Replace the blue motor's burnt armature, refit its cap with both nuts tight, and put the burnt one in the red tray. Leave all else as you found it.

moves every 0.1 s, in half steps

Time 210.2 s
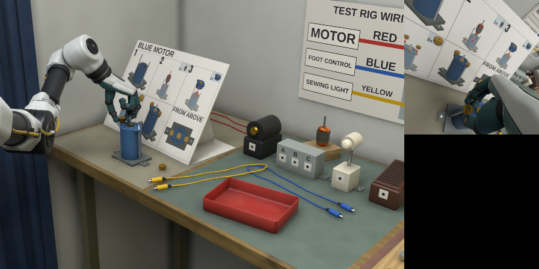C522 R449623592499600500594501535015t515531625i524561625m506561625r490540565l479539558e410599508

R499496498499556498500t501500500i499500500m500495500
R499496498498550501500t501503499i499499499m500499499
R497496499500548500500t502509497i499497498m500497498r500500499l500500499
R496496498500534500500t502512497i500495499r500500497l500500497
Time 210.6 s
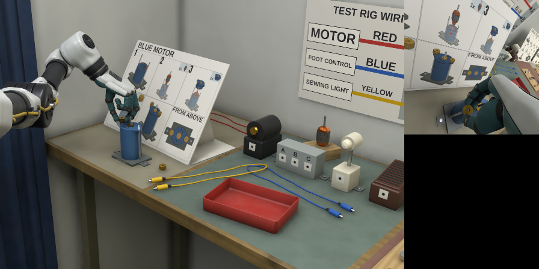C522 R449623592500600500600500500014t514531624i523560625m506560625r490540565l479539559e410585513

R496494498500514500500i500496499l501500497
R498494497500486500500i499495499m499495498r500500497
R499494498500464500500t503509498r500500497l501501498
R500496496502450499500t503510497l500500498
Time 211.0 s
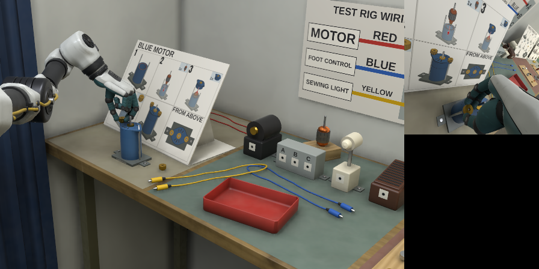C522 R449623592500600499600500503012t514532624i524560625m506560625r491540562l479539556e410586513

R498494497502446499500t502509498m500496499r500500497l500500498
R498496497500440500500m500497499r500500497l500500498
R499496498500420500500t499509497l500501498
R498496497500398500500t499510497r499501498l500501498
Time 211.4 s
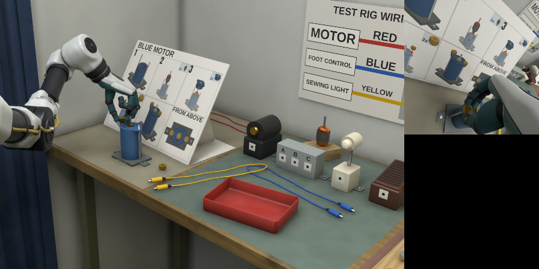C522 R449623592500600500593500536012t516532625i523560625m506559625r491540559l479540553e411600507

R498496497500382500500
R499496498500374500500t499510497l500501499
R499496498500372500500t499511497i499493498m500496498r500501499l500501499
R498496497502372499500t499512496m500495498
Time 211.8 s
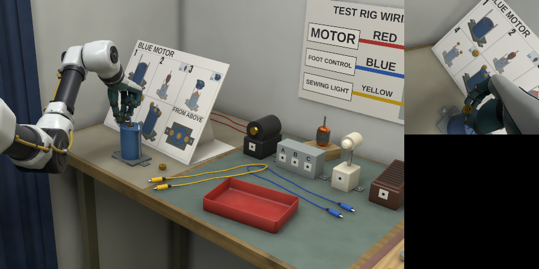C522 R449623592500600499534501594012t515532624i523560626m506559625r490541557l478541552e420609501

R498496497500372500500r500501499l500501499
R498496497501378502500t499509497i499495498m500497498
R499494498499416503500t500503499i500498499m500499499
R498496497501468502500t500499500i500501500m500501500r500500501l500499501
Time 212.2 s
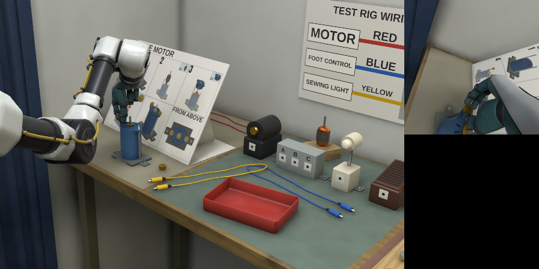C522 R449623592500600500461500592012t515532624i524560625m506560625r490542556l478542551e433602502

R496496498500536500500t500497500i500503500m500503500
R496496498500590500500t500496500i500504500m500504500
R496496498498620501500
R496496498500628500500t500499500i500503500m500503500r500499501l501500501
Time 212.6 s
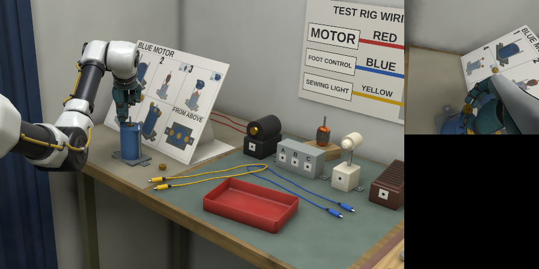C522 R449622592500600500492500600019t515529624i524564625m506563625r490542557l478541552e426608501

R497496499500628500500r500498503l501498503
R497498499499630498500i500501500r500499506l501498506
R497496499499628498500
R496496498499622498500t500504500i500495500m501496500r500500506l500500505
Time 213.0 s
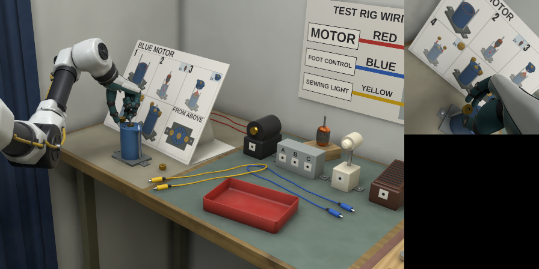C522 R449623592499600500568501573022t515529624i524566625m506565625r490540562l479539556e413605504

R498494497501600497500
R498494497501576497500t500504500i500494500m500496500
R499496498499558498500t500499500i500494500m500496500
R497496499500554500500i500496500m500496500
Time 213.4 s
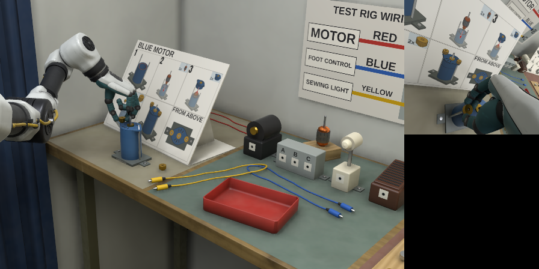C522 R449622592500600501598500520015t515531624i524561626m506561625r490540566l478539560e410593510

R499496498500548500500i500500499m500498500
R496496498500532500500t501507499i499498499r500500499
R495496496500510500500t501512497i499496498m499498498r500500497l501500497
R495496496500484500500
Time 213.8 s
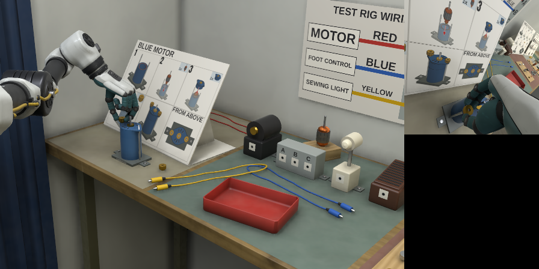C522 R449622592500600500600500494013t515531624i524559625m506560625r490540565l479539559e410581514

R498496497500462500500i499494499m500496498r500500497
R500496496500450500500t500508498i499493498r500500497l501500497
R500496496500446500500r500500497
R500496496500440500500t500509498r500500497
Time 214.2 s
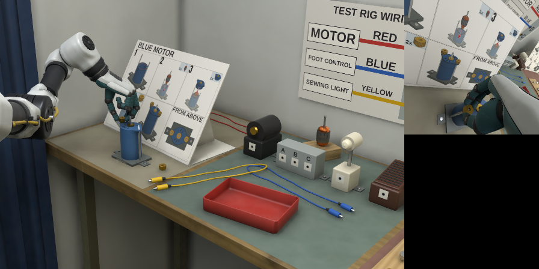C522 R449622592499600500598500522012t516532624i525558626m506560625r490540561l479539555e410594510

R498496497500418500500t500510497i498494498m500495498r500500497l500500498
R498496497500396500500t500512497i498493498l500500498
R500496496500380500500t500512496r500501498l500500498
R500496496502374499500r500501498l500501498
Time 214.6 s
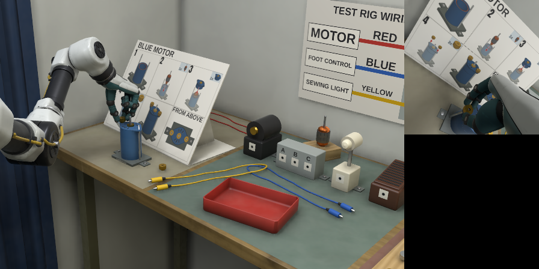C522 R449622592499600500574501567012t516532624i524559626m506560625r491539559l479539553e414606503

R500496496502372499500i498492497
R499496498502372499500
R499496498500372500500t498511497r499501499l500501499
R499496498500380500500
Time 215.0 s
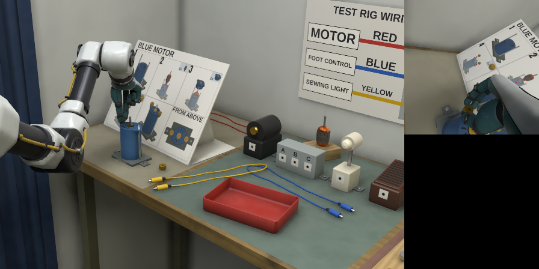C522 R449623592501600500491500600011t516533624i524558625m506560625r490541557l479540551e428607501

R501496497501422502500
Rr500502499l500501500
hold
hold
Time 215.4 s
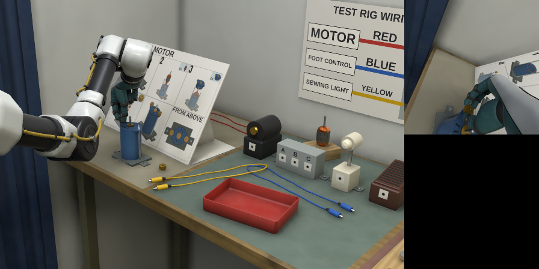C522 R449622592500600500458500591011t515532624i524558625m506560625r490542556l478542551e433602502

R499496498500498500500t500508498i499495499m500496499
R499496498500506500500t500502500i500498500m500499500r500499500
R499496498498546501500t500499500i500501500m500501500
R499498498498590501500t500497500i500503500m500503500
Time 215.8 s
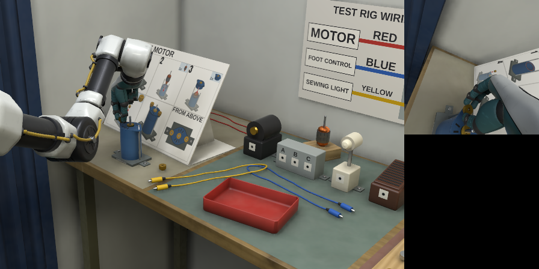C522 R449622592500600500465500594014t515531625i525560626m507561625r490542556l478542551e433603502

R498498497500620500500t500496499i499504499m500504499
R496496498502628499500t500497500
R496496498499628498500t500499500m500502500
R497496499499628498500
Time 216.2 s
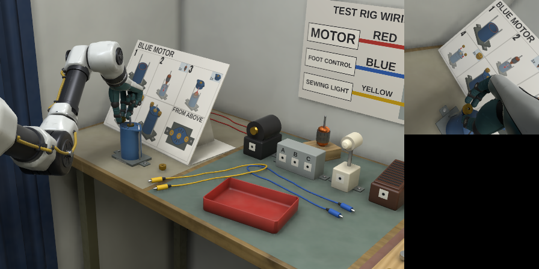C522 R449623592499600500543500590021t515528624i524564625m507564625r490542556l478542551e419609501

R497496499499626498500i500502500r500499502l500499501
R496496500501620497500t500505500i500496500m500496500r500498510l501497509
R496494498499600498500t500505500m500495500
R496494498499574498500t500505500
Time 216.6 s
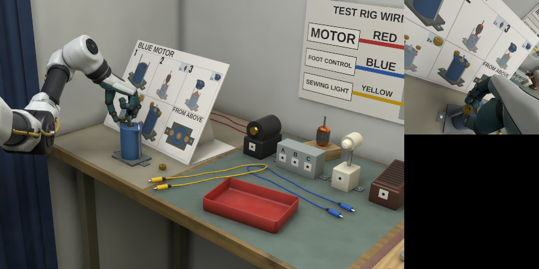C522 R449623592500600500594500535016t515531624i524561625m507562625r490540564l479539558e410599508

R499494498500556500500t500499500i500495500m500495500l500500502
R497496499500552500500i499500500m500495500
R499496498500548500500t501505499i499499500m500499500
R496496498500534500500t502512497i499498499m499498498r500501498l500501498
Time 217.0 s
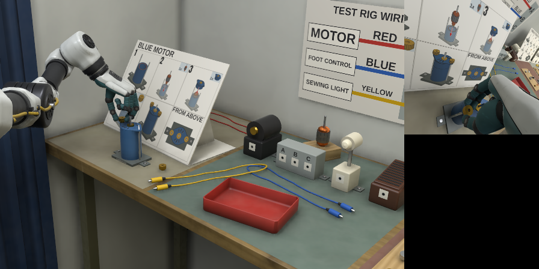C522 R449622592500600500600500500015t514529625i523560626m507559626r490540566l479539560e410585513

R495496496500514500500t502514497i500496499r500500497l501500497
R498496497500486500500t502510498l501500497
R500496496500464500500i499495498m500496498r500500497l501500497
R500496496500452500500r500500497
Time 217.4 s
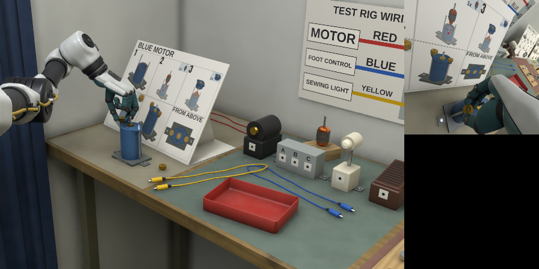C522 R449623592500600500600500499013t514532625i524560626m506560625r490540563l479539557e410587513

R500496496500448500500t501510497l500500498
R499496498500444500500r500500497l500500498
R499496498502422499500t500511497l500500498
R499496498502398499500t500512496i499494498m500496499r500501497l500501498
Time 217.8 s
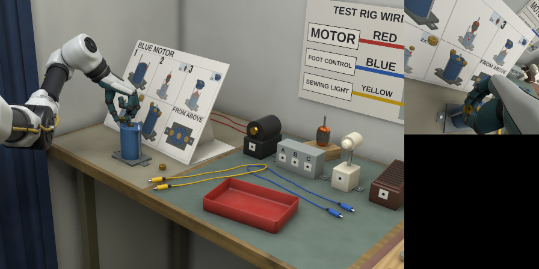C522 R449623592499600500591501541012t515532625i523560625m506559625r490540559l479539554e411600507

R498496497502382499500t500513496l500501498
R499496498500376500500i499493498m500496498
R499496498500374500500r499501499l500501499
R499496498500372500500l500501499
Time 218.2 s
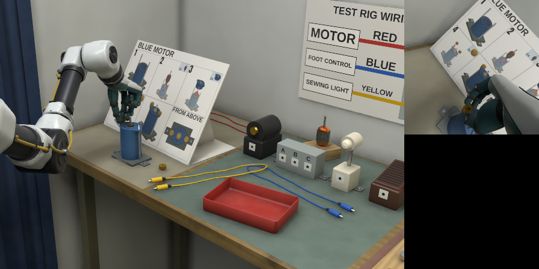C522 R449623592500600500536501593012t516533624i524560625m506559624r490541557l479541552e420609501

R499496498500370500500
R497496499500378500500t499510497i499494498m500497499r500501499
R496494498501414502500t500504499i500498499m500499500
R496494498501462502500t500499500i500501500m500501500r500499500
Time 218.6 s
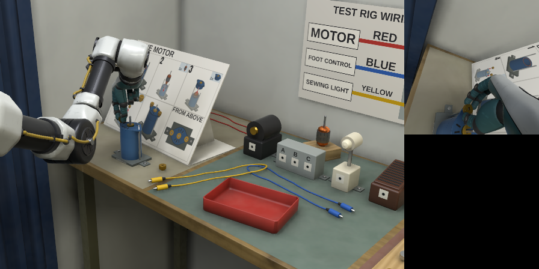C522 R449623592501600500467501594012t515532624i524560625m506559625r490542557l478541551e433602502

R496496498501530502500t500497500i500503500m500503500r500499501l500500501
R496496498500584500500t500496500i500504500m500504500
R495498496500618500500m500503500
R496496498500628500500m500502500r500500501l500499501
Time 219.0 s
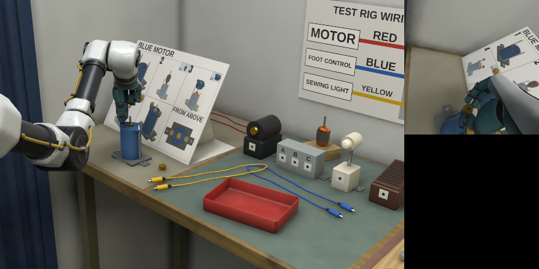C522 R449622592500600500489500599019t516529624i524564625m506563625r490541557l478541552e427608501

R497496499500630500500m500501500r500500503l500500502
R499496498500630500500t499500500m500501500r500499503l501498505
R499496498499628498500m500501500l500500503
R497496499499624498500t499504500i499496500m500497501r500500506l501498505
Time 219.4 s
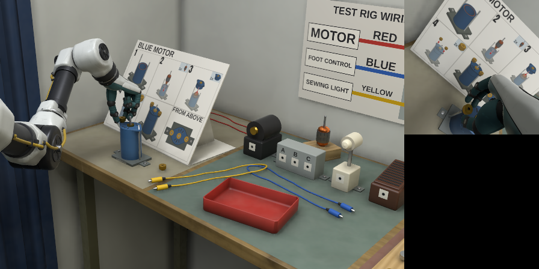C522 R449623592499600500574501568021t515528624i524565625m506564625r490540561l478540556e413606504

R497494499499604498500t500506500i499495500m500496501
R496494498499576498500i500495500m500496500l501499503
R498496497499558498500t501500500i500494500m500494500
R499496498499552498500i500499500m500494500
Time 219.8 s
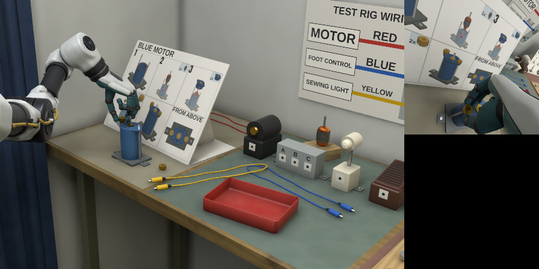C522 R449622592499600500598501517014t514531625i524560626m506560626r490540566l479539559e410593510

R499496498499550498500t501504499i499498499m500499499
R498496497500536500500t501510498i499498499m500499498r500500499l500500499
R495496496500516500500t501514496i499496498m500498497r500500497l501500497
R498496497500488500500t502512497m500496498
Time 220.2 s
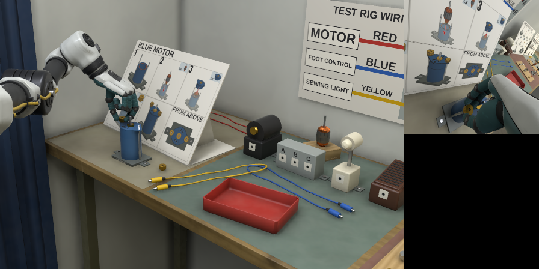C522 R449623592500600500600500493013t514532625i523559625m506560625r490540565l479539559e410580514

R498494497500466500500i499495498m500495498r500500497
R500496496500452500500r500500497l501500497
R500494496502448499500
R498494497502444499500t500511497i499494499r500500497
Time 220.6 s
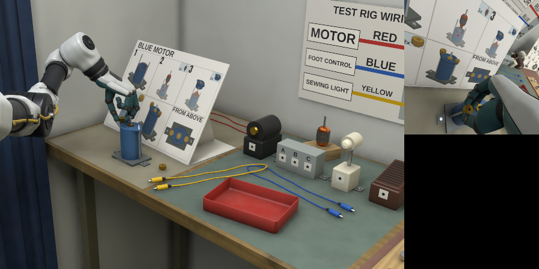C522 R449623592500600500598500519012t516532625i523560625m506559625r490540561l480539555e410594510

R499496498500426500500r500501497l500500498
R499496498500402500500l500500498
R498496497500382500500t499512497i499493498r500501497l500501498
R498496497500374500500t499513496m500495498
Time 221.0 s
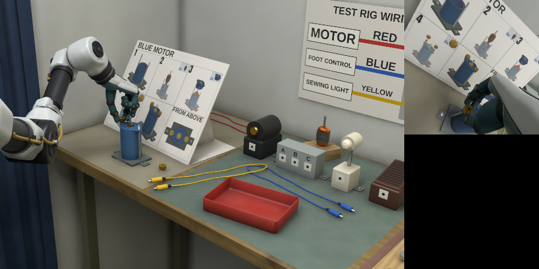C522 R449623592500600500572501570012t515532625i523560626m506559625r490541558l479539553e413606504

R499496498500372500500t499514496i499492497r499501498l500501499
R499496498500372500500l500501499
R499496498500372500500r499501499
R498496497501374502500r500502499l500501499
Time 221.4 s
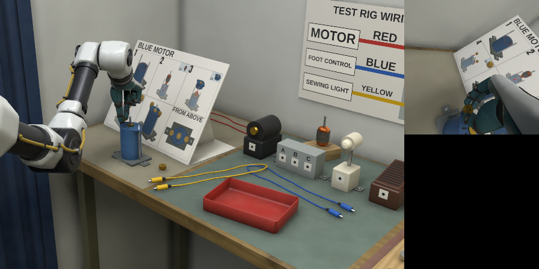C522 R449623592501600499497501600012t515532625i524559625m507559625r490542556l479541551e427607501

R498496497501410502500
R498494497501454502500
hold
hold
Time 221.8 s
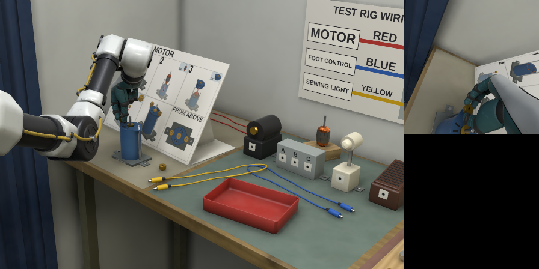C522 R449622592500600500457500590012t514533625i524559625m507560625r490543556l478541551e433602502

hold
R499496498t500508498i499496499m500496499
R499496498500506500500t500501500i500499500m500499500
R499496498500544500500t500498500i500502500m500502500
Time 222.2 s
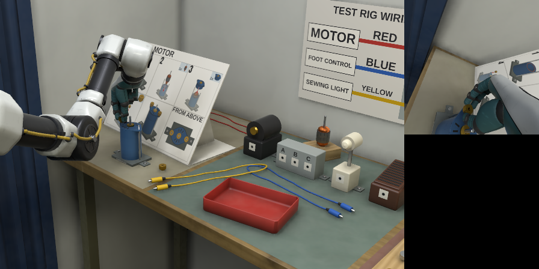C522 R449622592500600500458500591013t514532625i524560626m507560626r490543556l478541551e433602502

R498498497500590500500t500496500i500504500m500504500
R498498497500620500500t500495499i500504499m500505499
R496496498500626500500t500496500
R495496499500628500500t500499500i500502500m500502500r500499502l500499501
